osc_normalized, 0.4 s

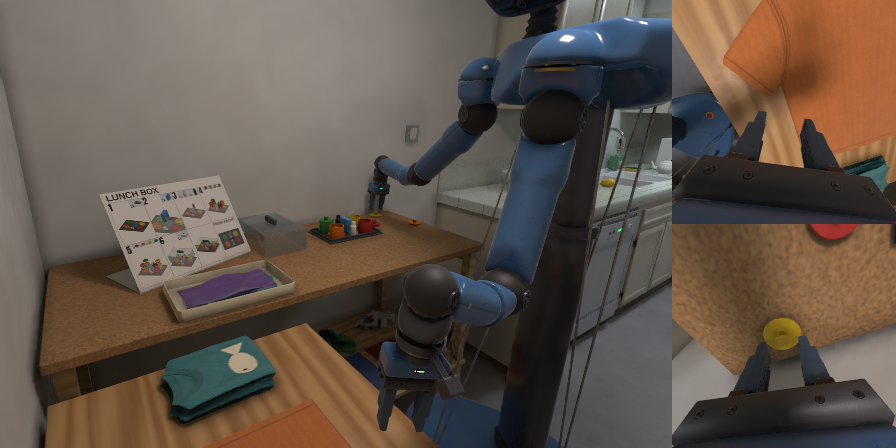R 310 -819 51, 7 -18 -98, 93 37 0, 39. L 404 529 49, 12 1 -99, 99 10 12, 47. Base. Camera 516 1019 516, -1 -96 -29, -100 0 2

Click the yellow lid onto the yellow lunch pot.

[0.006, -0.017, -0.061, 0.000, 0.000, 0.000, 0.23, 0.000, 0.000, 0.000, 0.000, 0.000, 0.000, 0.00, 0.000, 0.000, 0.000]
